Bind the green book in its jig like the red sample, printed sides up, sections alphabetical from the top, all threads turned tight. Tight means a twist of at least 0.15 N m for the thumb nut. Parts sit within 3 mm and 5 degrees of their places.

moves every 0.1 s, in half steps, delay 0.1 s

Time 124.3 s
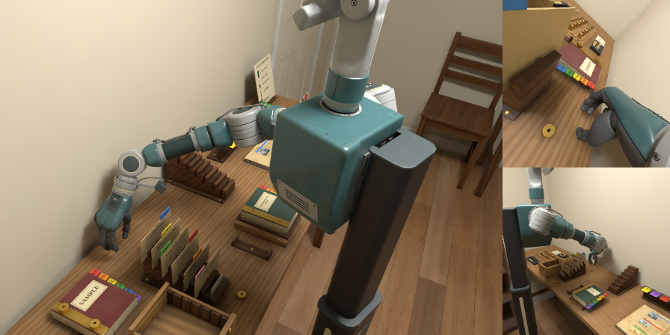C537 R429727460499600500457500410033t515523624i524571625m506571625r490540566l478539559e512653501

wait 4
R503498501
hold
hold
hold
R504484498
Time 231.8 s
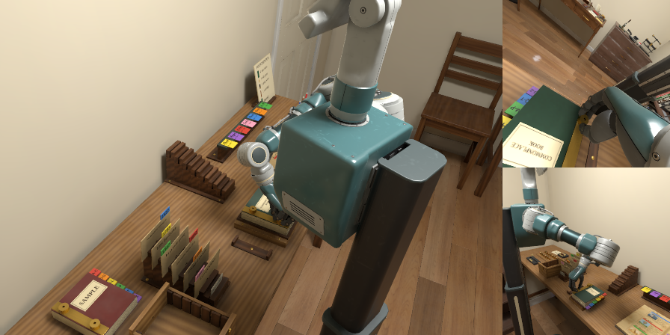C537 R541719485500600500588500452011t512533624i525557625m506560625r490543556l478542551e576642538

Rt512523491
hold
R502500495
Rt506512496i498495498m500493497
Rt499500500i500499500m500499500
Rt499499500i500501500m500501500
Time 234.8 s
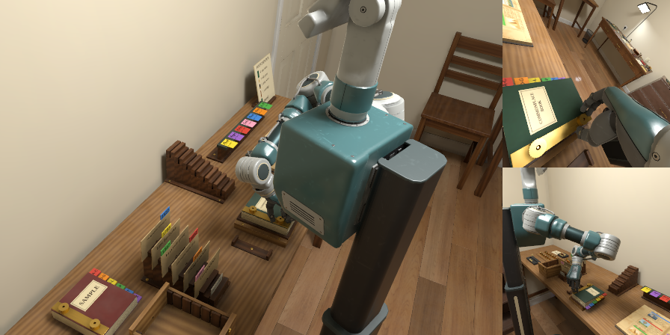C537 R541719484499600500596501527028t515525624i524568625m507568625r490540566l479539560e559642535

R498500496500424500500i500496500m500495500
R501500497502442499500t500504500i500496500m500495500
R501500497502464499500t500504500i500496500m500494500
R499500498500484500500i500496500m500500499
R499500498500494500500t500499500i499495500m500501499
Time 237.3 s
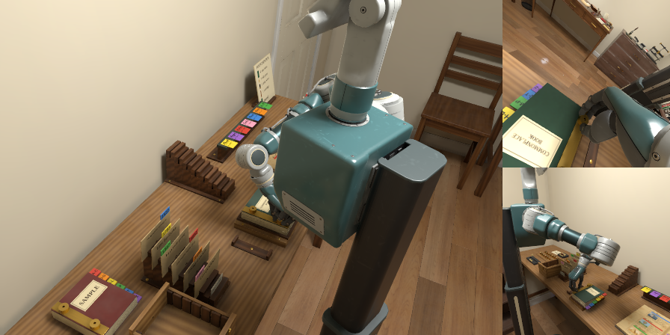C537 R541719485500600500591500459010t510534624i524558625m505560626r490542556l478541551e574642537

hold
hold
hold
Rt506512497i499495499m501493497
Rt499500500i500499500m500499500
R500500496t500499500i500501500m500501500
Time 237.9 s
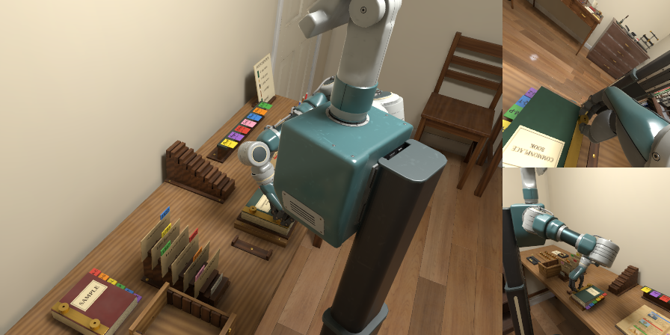C537 R541719485499600500586501450011t512533624i524559625m505560626r490543556l478541551e577642538

Rt500499500i500502500m499501500
R500500496500500500500t501499500i499502500m500502500
Rt501498500i499502500m500503500
Rt502494500i500507500m500507500r500498503l500500502
R499500498t503494500i500508500m501505500r500499503l500499503
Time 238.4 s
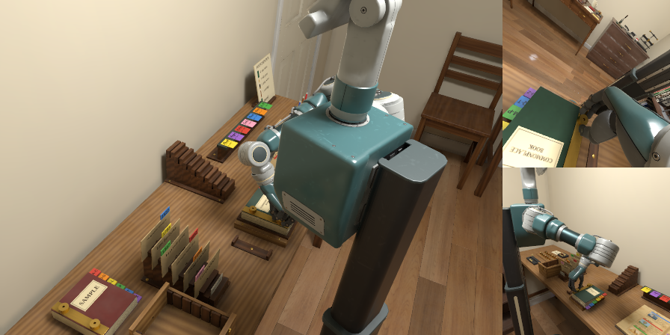C537 R541719484499600500586501449018t511530624i524562625m505563626r490543556l478541551e577642538

Rt503497500i500505500m501503499r500498506l501498506
Rm501501499r500499504l500499504
Rl500500503
Rr500500502l500500502
Rr500500502
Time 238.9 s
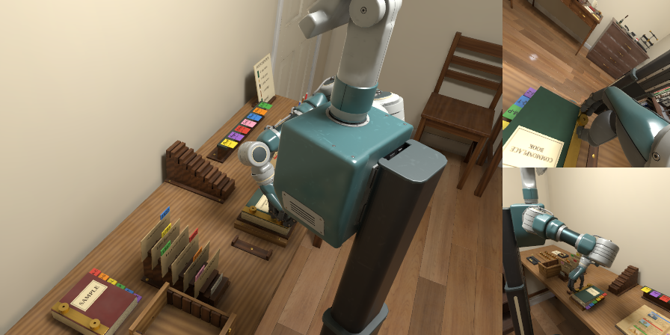C537 R541719484499600500586501449028t515525624i524569625m506568625r490541563l478540558e577642538

Rr500500502l501500502
Rr500500502
hold
Rl500499501
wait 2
R501486497t500498500i500502500m500502500
R499472498500498500500
R490468502500484500500
R479474507500466500500
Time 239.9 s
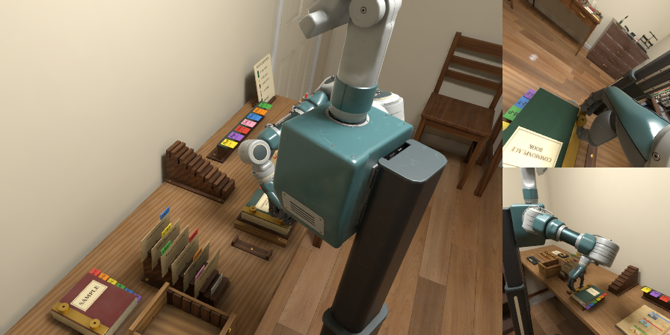C537 R541717484499600500586501450030t515524624i524570625m506570625r490541566l479539560e578641538

R467484510500446500500e436486498
R461492515502434499500
R457496517502428499500
R459498516501428497500
R459498516500428500500e429470488
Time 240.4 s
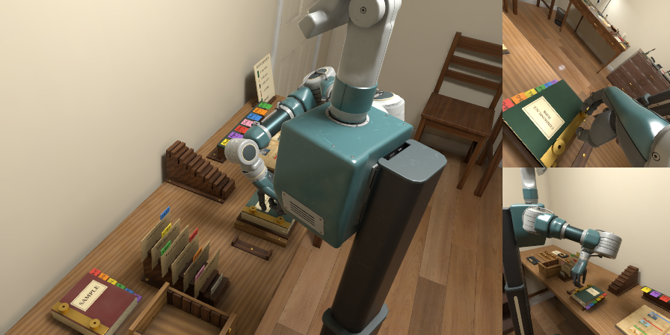C537 R533713488499600500600501493032t515523624i524571625m506570625r490541566l479539560e563638537

R459498516500430500500e429456488
R457498517502430499500e438458488
R461500515502432499500e452474486
R472508510500448500500
R483516505500470500500
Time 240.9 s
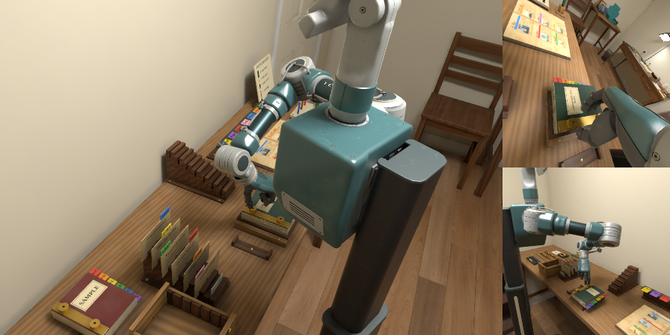C537 R523713493500600500585500552032t515523624i524571625m506570625r490541566l479539560e547631533

R494514501500488500500
hold
hold
hold
hold
R499508498
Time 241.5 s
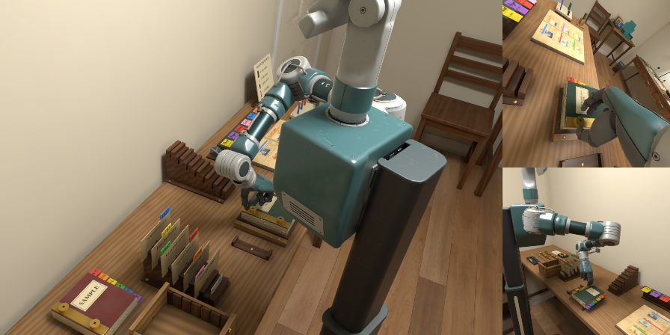C537 R521715494500600499577501564032t515523624i524571625m506570625r490541566l479539560e544631532

R499518498501500502500t500503500i500497500m500497500
R500520496t500505500i500495500m500495500
R501516497i500495500
R499510498t500504500i500495500m500495500
Rt500503500i500495500m500495500
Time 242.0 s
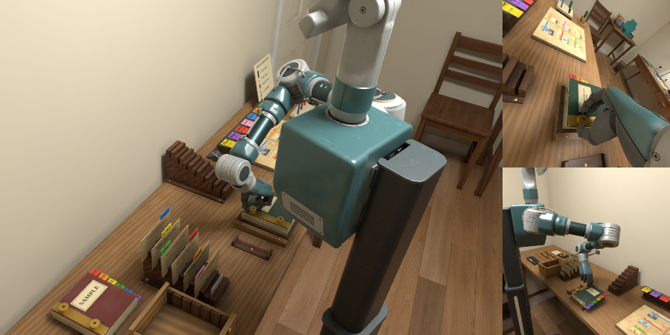C537 R521719494499600500577501564023t515528624i524566625m506566625r490541566l479539560e544633532

Rt500503500i500495500m500495500
Rt500503500i500495500m500495500
Rt500499500i500495500m501500500
Rt500503499i499498499m500498499
Rt501509498i499497499m500496498r500500498l500501498
Rt501513497i498495498m500494498r500500497l501500497
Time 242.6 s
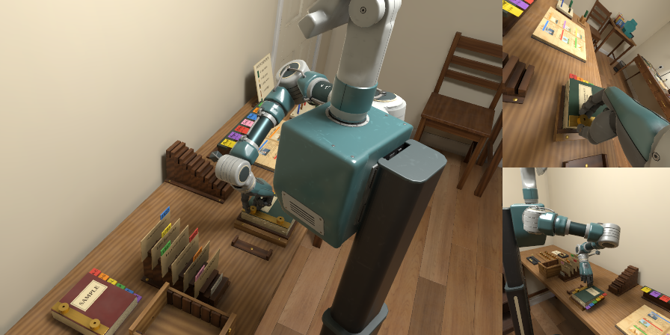C537 R521719494499600500577501564016t515529624i524560626m506562626r490541566l479539560e544633532

Rt501509498i499496499m500495498l501501497
R501498497502506499500t501513496i499493497m500492497r500500497l501501497
R501498497502516499500t501514495i499492497m499491496r500500497
R501500497500530500500t501516495i499491497m499490496l500500498
R501498497500544500500r500500497l500500498
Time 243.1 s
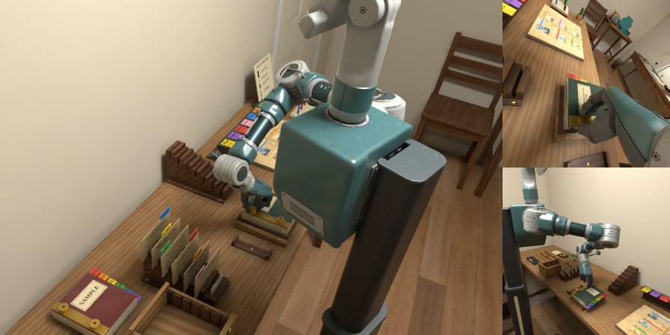C537 R521719494499600500581500558013t515532624i524560625m506561625r490541561l479540555e544634532

R502498495500554500500l500500498
R502500495500558500500t503516495i498493498r500501497l500501498
R500498496500558500500t504517495m500489496l500501498
R500498496500558500500t505520493i498492497m500489495
R501498497500560500500t506522492i497490496m500488494r499501499l500501499
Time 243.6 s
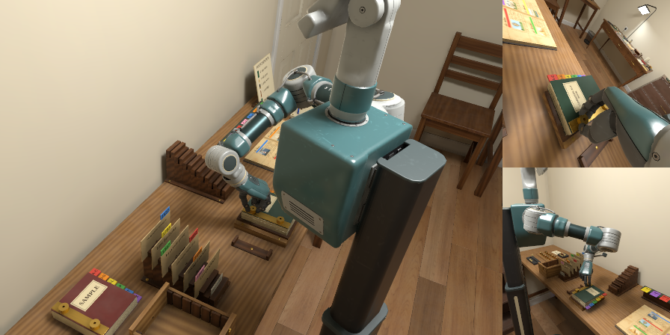C537 R521719494500600500599500515012t513533624i524559625m506561626r490541557l478541552e550637533

R501500497499560503500i497489496m499487494l500501499e535506511
R500498496499560503500t506522492r499501499
R500498496501558502500t507523492r500501499
R500500496500558500500
R500498496500558500500e542502510
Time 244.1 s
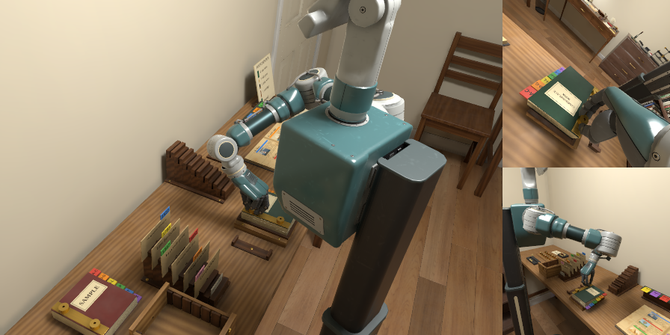C537 R521719494499600501593501464012t513533624i524558625m506560625r490543556l478542551e558639535

R500498496500560500500
R500500496501560502500
R500500496499558503500
R500500496499554503500
R500498496500546500500e537496505
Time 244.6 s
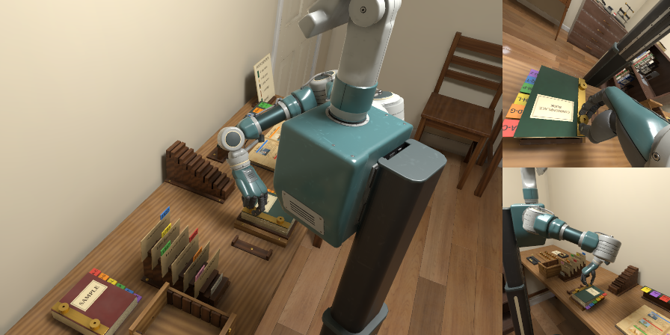C537 R521719494499600500564501423011t513533624i524558625m506560625r490543556l478542551e569640537

R498500495500536500500t508523491
R498500495501522502500
R498498496501510502500
hold
Rt510523491
